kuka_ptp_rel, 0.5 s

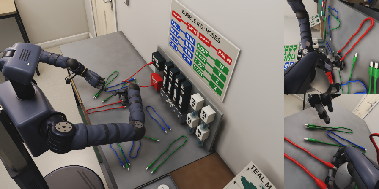R joints 68 22 -82 78 90 -53 -19, 546 26 -5, -15 5 -99, 34 94 -1, 9, tips 18 30 106, 18 64 107, 6 43 74, -10 40 66, -22 39 60. L joints 66 65 -78 128 65 -33 -46, 489 129 107, 70 -10 -71, 14 99 0, 38, tips 15 -11 124, 15 -83 125, 6 -44 74, -10 -40 66, -21 -39 59. Torso joints 672. Base. Camera -78 -871 1157, 47 53 -71, 75 -66 0

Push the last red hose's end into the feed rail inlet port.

R: GRIP(1.3)
R: SET_thumb({thumb_x 0.1, thumb_y 5.1, thumb_z 0.0})
R: SET_index({index_x 0.6, index_y -5.7, index_z 0.0})
L: PTP_REL {A1 0.02, A2 -0.03, A3 0.00, A4 -0.05, A5 0.05, A6 -0.02, A7 -0.03}
